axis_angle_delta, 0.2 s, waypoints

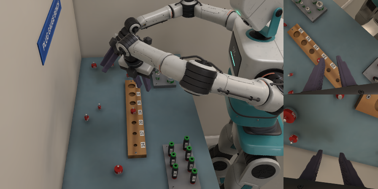R 710 -246 96, 56 19 -81, -33 95 0, 46. L 487 37 209, -17 -32 -93, -89 45 0, 32. Base. Camera 416 1013 991, 6 -76 -65, -100 -8 0

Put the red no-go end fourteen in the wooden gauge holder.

right position: 3.0 -4.2 -0.7; rotation: 0.01 -0.21 -0.98 7.1
left position: 2.9 -1.0 -2.2; rotation: -0.29 0.09 0.95 8.9
